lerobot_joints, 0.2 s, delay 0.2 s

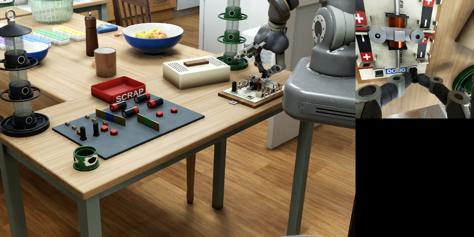R joints 57 22 1 135 -17 3 -18, 320 -387 822, 19 -29 -94, 89 -35 29, 7, tips 0 -16 175, 30 108 170, 0 14 177, -30 94 177. Torso joints 702. Base. Camera -20 1280 1403, 34 -84 -42, -93 -37 1
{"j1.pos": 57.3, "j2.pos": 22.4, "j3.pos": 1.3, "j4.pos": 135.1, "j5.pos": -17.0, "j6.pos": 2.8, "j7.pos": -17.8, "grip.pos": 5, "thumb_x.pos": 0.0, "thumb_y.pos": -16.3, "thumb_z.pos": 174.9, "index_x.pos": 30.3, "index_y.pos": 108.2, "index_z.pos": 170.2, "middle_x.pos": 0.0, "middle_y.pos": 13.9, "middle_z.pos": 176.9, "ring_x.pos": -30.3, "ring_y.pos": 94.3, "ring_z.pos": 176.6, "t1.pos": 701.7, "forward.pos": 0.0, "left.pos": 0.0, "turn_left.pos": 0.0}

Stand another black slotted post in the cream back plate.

{"j1.pos": 60.7, "j2.pos": 22.9, "j3.pos": 4.8, "j4.pos": 134.0, "j5.pos": -17.7, "j6.pos": 6.4, "j7.pos": -19.3, "grip.pos": 0, "thumb_x.pos": 0.0, "thumb_y.pos": -1.5, "thumb_z.pos": 168.6, "index_x.pos": 30.3, "index_y.pos": 108.4, "index_z.pos": 170.3, "middle_x.pos": 0.0, "middle_y.pos": -9.2, "middle_z.pos": 166.3, "ring_x.pos": -30.3, "ring_y.pos": 94.2, "ring_z.pos": 176.7, "t1.pos": 701.6, "forward.pos": 0.0, "left.pos": 0.0, "turn_left.pos": 0.0}
